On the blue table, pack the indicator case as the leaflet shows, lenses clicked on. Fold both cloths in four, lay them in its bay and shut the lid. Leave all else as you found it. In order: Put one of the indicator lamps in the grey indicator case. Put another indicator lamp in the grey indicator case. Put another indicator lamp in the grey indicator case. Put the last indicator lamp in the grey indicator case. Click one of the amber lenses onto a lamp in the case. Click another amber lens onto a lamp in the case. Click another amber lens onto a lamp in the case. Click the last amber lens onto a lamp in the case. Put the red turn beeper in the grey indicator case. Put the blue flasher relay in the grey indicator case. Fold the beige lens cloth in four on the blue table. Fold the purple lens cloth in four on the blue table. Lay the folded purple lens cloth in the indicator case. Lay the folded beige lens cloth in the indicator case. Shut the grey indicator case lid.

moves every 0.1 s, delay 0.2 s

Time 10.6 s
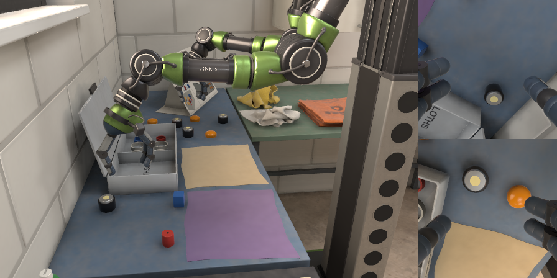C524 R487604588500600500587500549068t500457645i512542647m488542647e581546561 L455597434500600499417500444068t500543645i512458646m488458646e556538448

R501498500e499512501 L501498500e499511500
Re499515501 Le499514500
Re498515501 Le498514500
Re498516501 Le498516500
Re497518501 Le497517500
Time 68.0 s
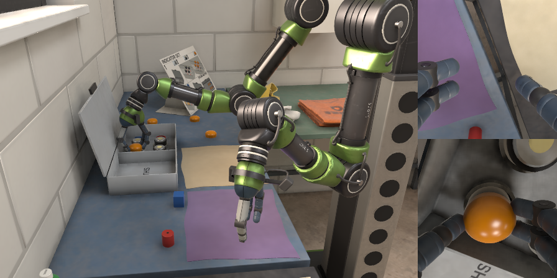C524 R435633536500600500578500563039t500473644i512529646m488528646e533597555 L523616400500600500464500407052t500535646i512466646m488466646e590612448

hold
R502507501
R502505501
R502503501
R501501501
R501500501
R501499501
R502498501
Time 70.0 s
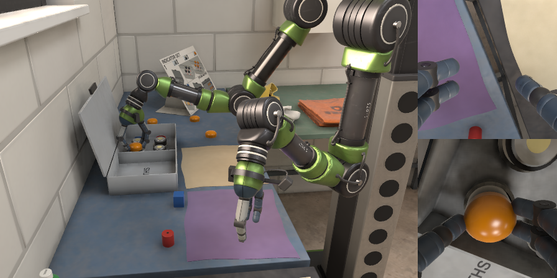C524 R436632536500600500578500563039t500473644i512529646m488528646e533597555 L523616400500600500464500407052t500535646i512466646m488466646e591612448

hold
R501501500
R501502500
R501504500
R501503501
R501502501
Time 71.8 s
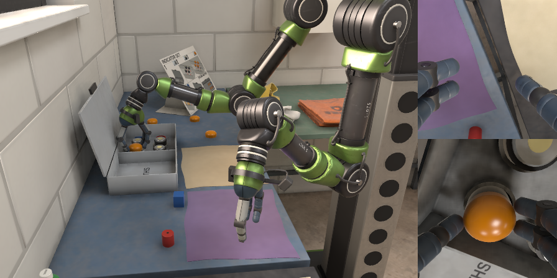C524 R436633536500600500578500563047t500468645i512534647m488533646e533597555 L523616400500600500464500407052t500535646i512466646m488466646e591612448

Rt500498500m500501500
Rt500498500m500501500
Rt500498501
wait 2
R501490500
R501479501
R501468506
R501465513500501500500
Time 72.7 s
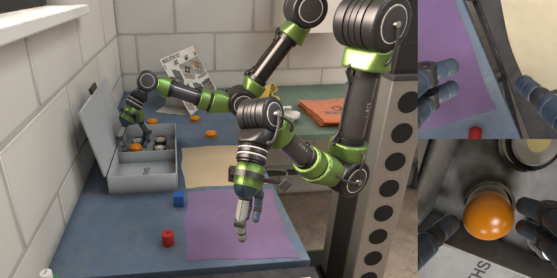C524 R436630536500600500578500563052t500465646i512534646m488534646e533597555 L523616400500600500464500407052t500535646i512466646m488466646e591612448

R502474527500504500500
R502487541500506500500
R502496551500507500500
R502499555500508500500
R502500555501508500500
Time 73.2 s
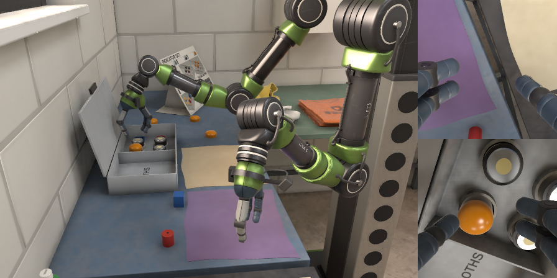C524 R436621546500600500581501559052t500465646i512534646m488534646e531596558 L523616400500600500464500407052t500535646i512466646m488466646e591612448

R502501555501508499500
R502501555501507500500
R502500555500507500500
R503500555500508500500
R502500555500508500500
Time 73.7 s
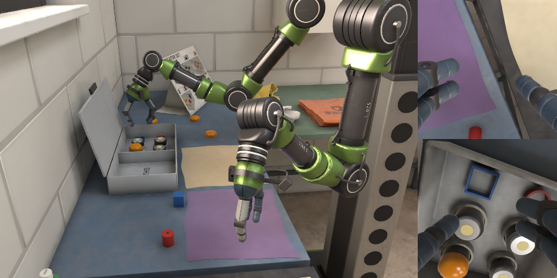C524 R436621573500600500588500548052t500465646i512534646m488534646e532596569 L523616400500600500464500407052t500535646i512466646m488466646e591612448

R502500555500508500500
R502500555501508500500
R502500555501508500500
R502500555501507500500
R502499555500507500500
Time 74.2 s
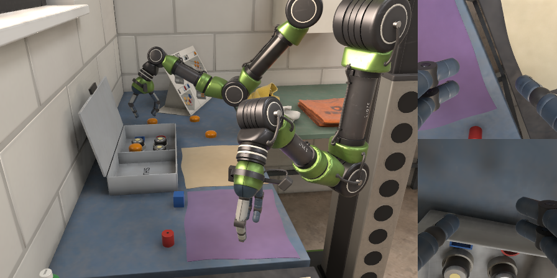C524 R437621598500600500593500537052t500465646i512534646m488534646e531593578 L523616400500600500464500407052t500535646i512466646m488466646e591612448

R503500554500508500500
R503503551500508501500
R502508545501507501500
R502516532
R501524517501502500500
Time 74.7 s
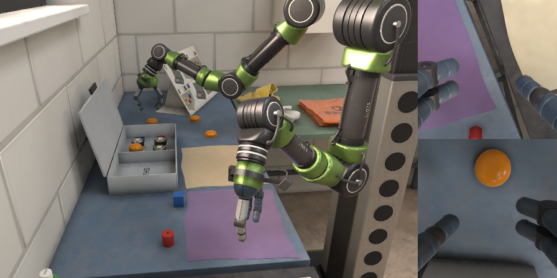C524 R438623621500600500597500526052t500465646i512534646m488534646e529589588 L523616400500600500464500407052t500535646i512466646m488466646e591612448

R501525506
R501520500
R501511499
hold
hold
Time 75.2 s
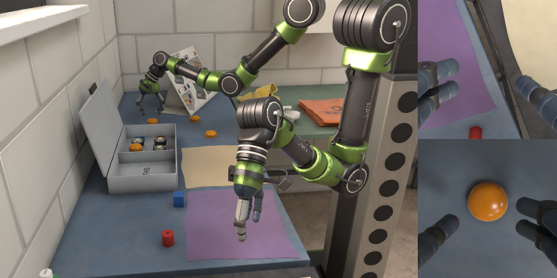C524 R438632626500600500597500524052t500465646i512534646m488534646e530589590 L523616400500600500464500407052t500535646i512466646m488466646e591612448

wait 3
R501499499
hold
hold
R501501499t500497500i500503500m500503500
R501504499
R501509499
R501511499i500501500
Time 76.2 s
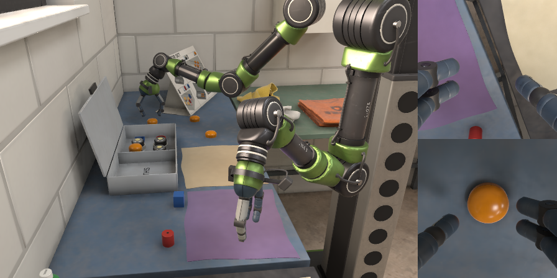C524 R438633626500600500597500524054t500464646i512535646m488535646e530589589 L523616400500600500464500407052t500535646i512466646m488466646e591612448

R501513499
R501513499
R501512499
R501510499
R501508499
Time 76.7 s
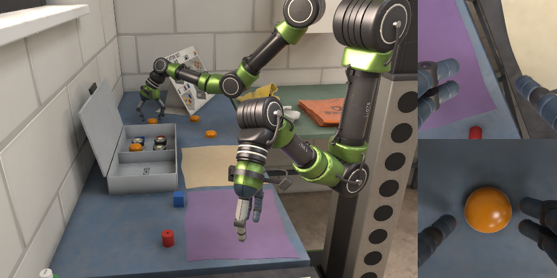C524 R438639626500600500597500524057t500462646i512537646m488537646e531590589 L523616400500600500464500407052t500535646i512466646m488466646e591612448

R501505500
hold
hold
hold
hold
R501500499
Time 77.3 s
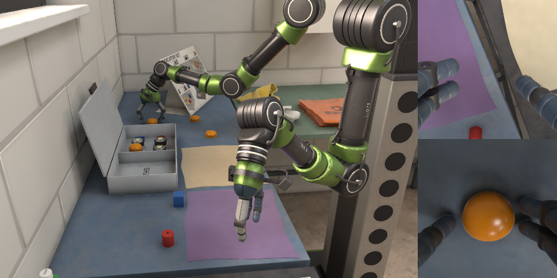C524 R438642625500600500597500524058t500462646i512537646m488537646e531590589 L523616400500600500464500407052t500535646i512466646m488466646e591612448

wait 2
R501500500499500500500t500505500i500495500m500495500
hold
Rt500505500
Rt500505500i500495500m500495500
Rt500505500i500495500m500495500
Rt500505500i500495500m500495500
Rt500505500i500495500m500495500
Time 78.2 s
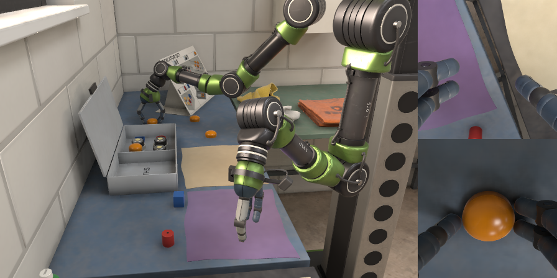C524 R438642626500600500597500524045t500468646i512531646m488530646e531590589 L523616400500600500464500407052t500535646i512466646m488466646e591612448

Rt500501500i500499500m500499500
Rt500509498i500494499m500494499
Rt500518495i500488497m500488497
Rt500523492i500483495m500483495
hold
R501500499t500521493i500482495m500482495
hold
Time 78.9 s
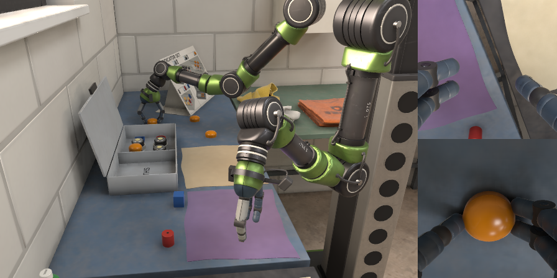C524 R438642626500600500597500524040t500472645i512529646m488528646e531590589 L523616400500600500464500407052t500535646i512466646m488466646e590612448

hold
R501491499
R501480499
R501464500
R501453499
R501451494501500500500
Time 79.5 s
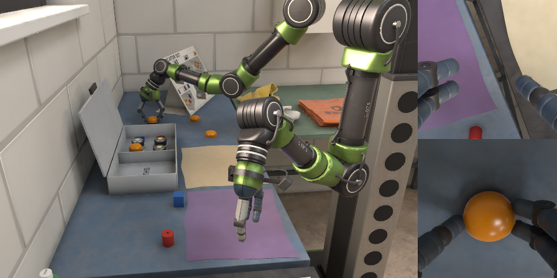C524 R438638625500600499597500524039t500472645i512529646m488528646e531590589 L523616400500600500464500407052t500535646i512466646m488466646e590612448

R500458486501498500500
R500473471500495500500
R499487458500493500500
R499496449500491500500
R498498446500490500500
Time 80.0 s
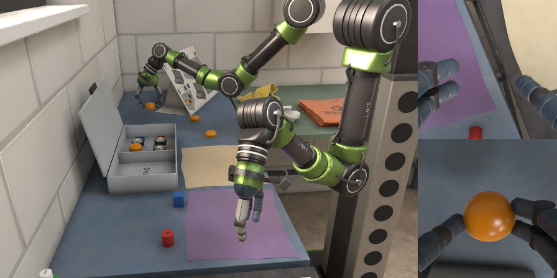C524 R437621617500600500596500529039t500472645i512529646m488528646e529590586 L523616400500600500464500407052t500535646i512466646m488466646e591612448

R498499445500490500500
R498499445500490500500
R498500445500491499500
R498500445499491499500
R498499445499491500500
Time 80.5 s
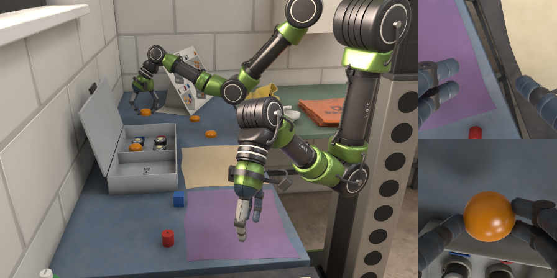C524 R436621595499600501591500542039t500472645i512529646m488528646e530593578 L523616400500600500464500407052t500535646i512466646m488466646e591612448

R498499445499490500500
R499499446500490500500
R499500446500490500500
R499502448500490500500
R498505452499491500500
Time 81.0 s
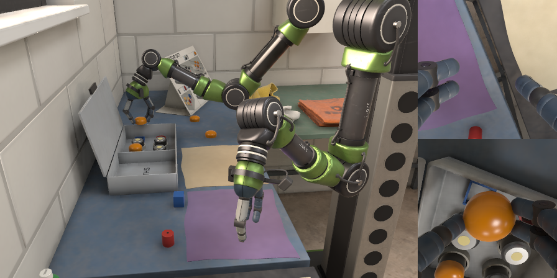C524 R435621569500600501583499556039t500472645i512529646m488528646e530594567 L523616400500600500464500407052t500535646i512466646m488466646e591612448

R499513466499494500500
R500521480
R501523492
R501519498
R501511500
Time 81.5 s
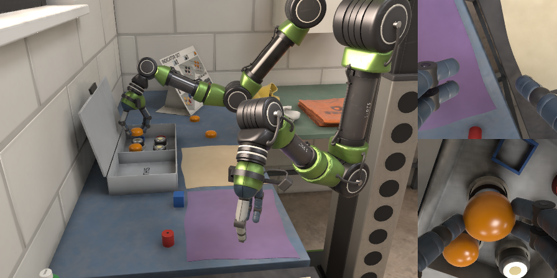C524 R434626555500600500578499562039t500472645i512529646m488528646e530595562 L523616400500600500464500407052t500535646i512466646m488466646e591612448

hold
hold
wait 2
R501500501
R501501501
R501502501
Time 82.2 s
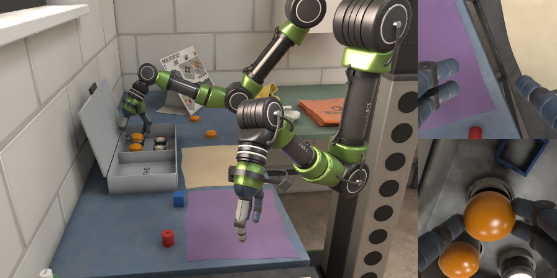C524 R434630554500600500578500562039t500472645i512529646m488528646e531596562 L523616400500600500464500407052t500535646i512466646m488466646e591612448

R501503501
R501503500
R501503500
R501503500
R501503500
